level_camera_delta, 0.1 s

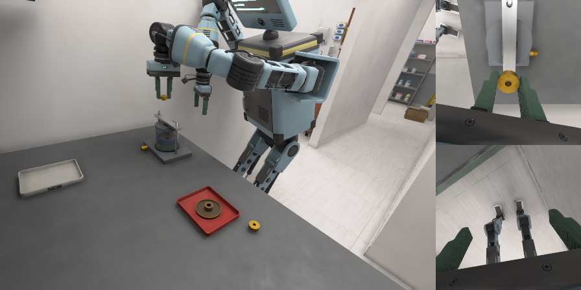R -48 344 1046, 0 100 0, -40 0 91, 110. L -180 233 816, 0 100 0, -88 0 -47, 29. Base. Camera 461, 5 46 89, 99 -12 0

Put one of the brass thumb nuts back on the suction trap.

R500499500 L482502520500486501471 B500500500
